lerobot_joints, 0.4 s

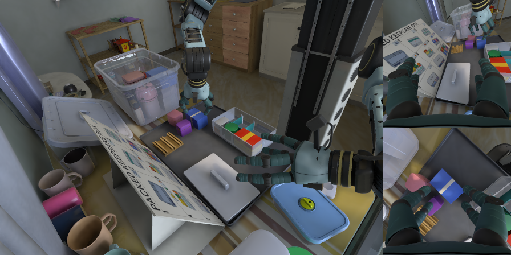R joints 25 37 -63 104 34 -103 -78, 337 -212 95, -11 -33 -94, -71 69 -15, 57, tips 19 -37 131, 19 37 131, -19 37 131, -19 -37 131. L joints -2 -8 25 91 -113 94 157, 431 131 177, 31 -91 -28, -93 -24 -28, 112, tips 19 66 131, 19 -66 131, -19 -66 131, -19 66 131. Torso joints 759. Base. Camera 688 308 513, -40 -66 -63, -79 60 -12
{"right_j1.pos": 25.5, "right_j2.pos": 37.0, "right_j3.pos": -62.9, "right_j4.pos": 103.5, "right_j5.pos": 34.4, "right_j6.pos": -103.3, "right_j7.pos": -77.7, "right_grip.pos": 51, "right_thumb_x.pos": 18.7, "right_thumb_y.pos": -37.1, "right_thumb_z.pos": 130.6, "right_index_x.pos": 18.6, "right_index_y.pos": 36.5, "right_index_z.pos": 131.0, "right_middle_x.pos": -18.6, "right_middle_y.pos": 36.6, "right_middle_z.pos": 131.0, "right_ring_x.pos": -18.6, "right_ring_y.pos": -37.0, "right_ring_z.pos": 131.1, "left_j1.pos": -2.0, "left_j2.pos": -8.4, "left_j3.pos": 25.0, "left_j4.pos": 90.9, "left_j5.pos": -113.2, "left_j6.pos": 94.4, "left_j7.pos": 157.2, "left_grip.pos": 100, "left_thumb_x.pos": 18.6, "left_thumb_y.pos": 66.1, "left_thumb_z.pos": 131.0, "left_index_x.pos": 18.6, "left_index_y.pos": -66.2, "left_index_z.pos": 131.0, "left_middle_x.pos": -18.6, "left_middle_y.pos": -66.2, "left_middle_z.pos": 131.0, "left_ring_x.pos": -18.6, "left_ring_y.pos": 66.1, "left_ring_z.pos": 131.0, "t1.pos": 758.6, "forward.pos": 0.0, "left.pos": 0.0, "turn_left.pos": 0.0}

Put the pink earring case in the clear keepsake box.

{"right_j1.pos": 31.3, "right_j2.pos": 37.7, "right_j3.pos": -69.6, "right_j4.pos": 99.4, "right_j5.pos": 32.4, "right_j6.pos": -104.7, "right_j7.pos": -94.6, "right_grip.pos": 52, "right_thumb_x.pos": 18.7, "right_thumb_y.pos": -37.3, "right_thumb_z.pos": 130.7, "right_index_x.pos": 18.6, "right_index_y.pos": 36.9, "right_index_z.pos": 131.0, "right_middle_x.pos": -18.6, "right_middle_y.pos": 37.0, "right_middle_z.pos": 131.1, "right_ring_x.pos": -18.6, "right_ring_y.pos": -37.6, "right_ring_z.pos": 131.1, "left_j1.pos": -2.0, "left_j2.pos": -8.4, "left_j3.pos": 25.0, "left_j4.pos": 90.9, "left_j5.pos": -113.2, "left_j6.pos": 94.4, "left_j7.pos": 157.2, "left_grip.pos": 100, "left_thumb_x.pos": 18.6, "left_thumb_y.pos": 66.1, "left_thumb_z.pos": 131.0, "left_index_x.pos": 18.6, "left_index_y.pos": -66.2, "left_index_z.pos": 131.0, "left_middle_x.pos": -18.6, "left_middle_y.pos": -66.2, "left_middle_z.pos": 131.0, "left_ring_x.pos": -18.6, "left_ring_y.pos": 66.2, "left_ring_z.pos": 131.0, "t1.pos": 758.6, "forward.pos": 0.0, "left.pos": 0.0, "turn_left.pos": 0.0}
